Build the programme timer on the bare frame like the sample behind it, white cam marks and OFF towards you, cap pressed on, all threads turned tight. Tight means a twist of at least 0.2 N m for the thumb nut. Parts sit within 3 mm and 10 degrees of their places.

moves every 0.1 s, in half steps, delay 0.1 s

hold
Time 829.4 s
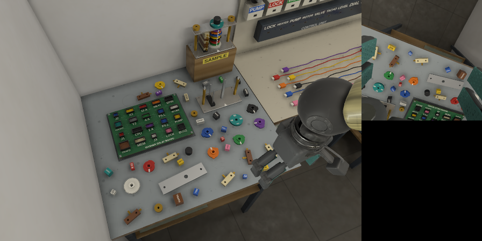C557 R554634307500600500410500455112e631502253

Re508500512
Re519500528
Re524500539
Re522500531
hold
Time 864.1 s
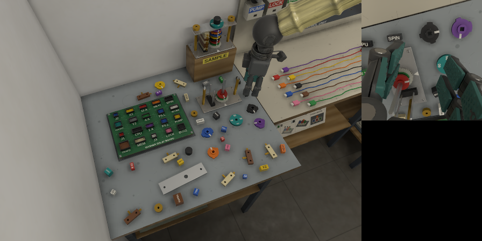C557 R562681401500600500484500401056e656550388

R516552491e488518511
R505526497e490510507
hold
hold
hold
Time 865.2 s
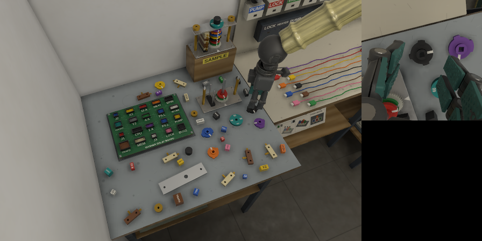C557 R565691399500600500484500401056e654553390

R499524498500500500471
R498550497
R497558499e470528516
R498550501e476526514
R502528499e488514508
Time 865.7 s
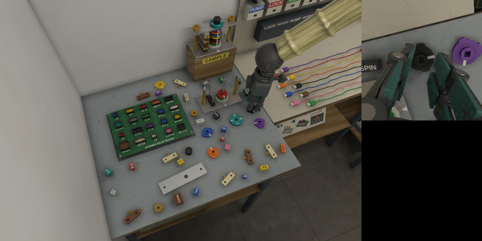C557 R565702399500600500484500401027e647558393

R501508497
hold
hold
R500502500500500500490
R500502500500500500490
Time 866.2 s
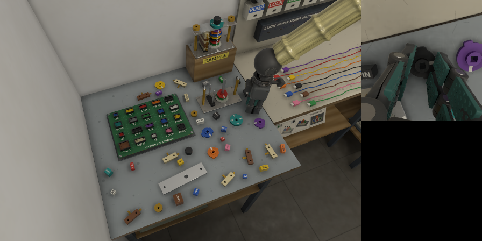C557 R565703399500600500484500401027e647558393

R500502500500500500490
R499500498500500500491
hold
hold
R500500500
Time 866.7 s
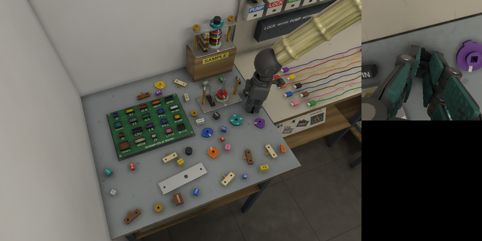C557 R565703399500600500484500401015e647558393

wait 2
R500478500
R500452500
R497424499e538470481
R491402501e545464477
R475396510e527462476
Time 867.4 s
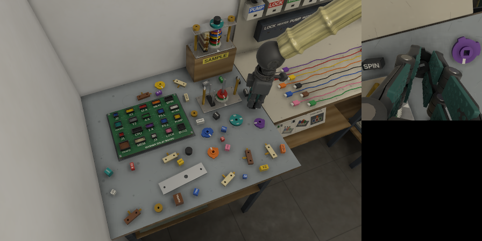C557 R565691399500600500484500401015e655551389

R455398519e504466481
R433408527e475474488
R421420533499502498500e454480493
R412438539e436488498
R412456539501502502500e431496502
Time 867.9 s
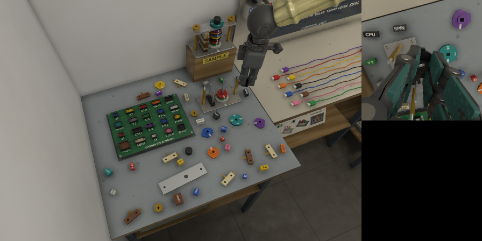C557 R549665406501600499483500401015e647545386

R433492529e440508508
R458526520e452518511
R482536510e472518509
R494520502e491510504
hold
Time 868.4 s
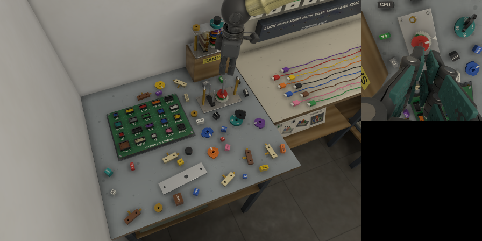C557 R536667412500600500482500402006e636548388

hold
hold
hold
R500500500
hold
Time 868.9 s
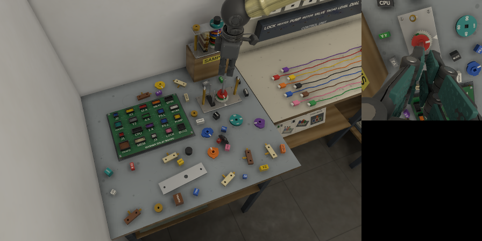C557 R536667412500600500483500402006e636548388

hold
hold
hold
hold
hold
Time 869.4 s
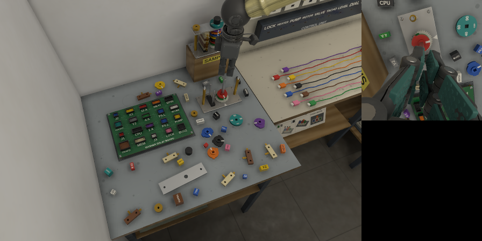C557 R536667412500600500483500402006e636548388

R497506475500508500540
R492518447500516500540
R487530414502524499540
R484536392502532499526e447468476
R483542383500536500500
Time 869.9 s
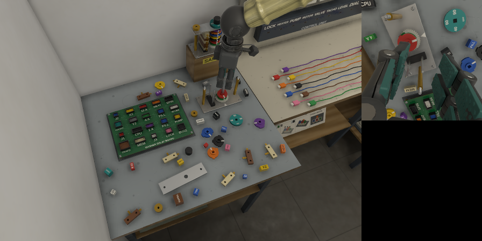C557 R534672398500600501468501405053e628542384

R484548382498538501500
R485554387500536500500e411474462
R486554395499532498500e406482463
R490550422497524499500e421492470
R494540453498514501500e444502483
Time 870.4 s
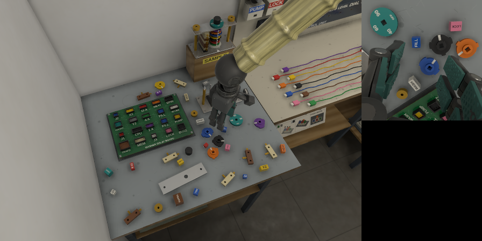C557 R530686368501600500439501421056e603535373

R498522480498506501500e475506495
R501506494e496504501
R500500500500500500500e504502502
hold
hold
